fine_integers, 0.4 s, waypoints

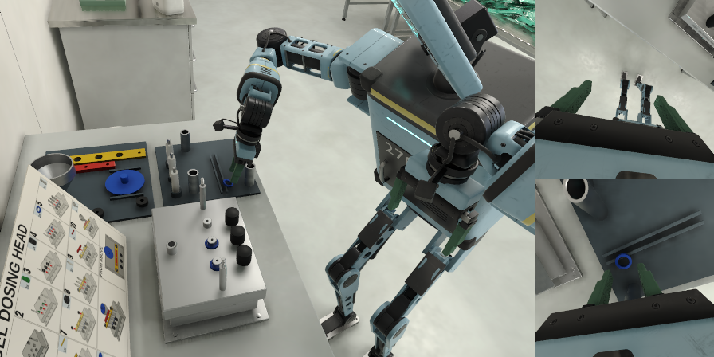R 403 -364 851, 26 -6 -96, -48 -88 -7, 45. L 361 176 1122, -1 0 -100, 0 -100 0, 110. Base. Camera 882 387 1612, -48 -59 -65, -82 57 8
40325,-36425,85084,-30056,7829,-4236,4450,36100,17550,112217,-31401,-16,134,11000,0,0,0

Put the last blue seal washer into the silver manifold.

41377,-36748,82566,-30071,7698,-4230,4450,36127,17547,112207,-31400,-18,136,11000,7,3,1
